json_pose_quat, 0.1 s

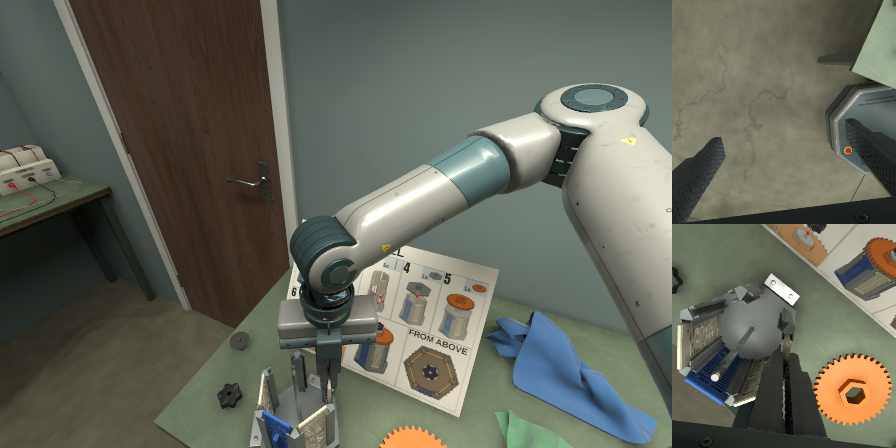R 400 -13 159, 0 0 -100, 0 -100 0, 4. L 402 521 372, 0 0 -100, 0 -100 0, 128. Base. Camera 144 -4 624, 84 -7 -54, -8 -100 0
{"right": {"position": [0.400, -0.013, 0.159], "rotation": [0.000, -1.000, -0.002, 0.002], "gripper": 0.004}, "left": {"position": [0.402, 0.521, 0.372], "rotation": [0.001, 1.000, 0.000, -0.001], "gripper": 0.128}, "base": [0.000, 0.000, 0.000]}

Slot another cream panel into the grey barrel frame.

{"right": {"position": [0.400, -0.013, 0.134], "rotation": [0.001, -1.000, -0.002, 0.001], "gripper": 0.000}, "left": {"position": [0.401, 0.521, 0.372]}}
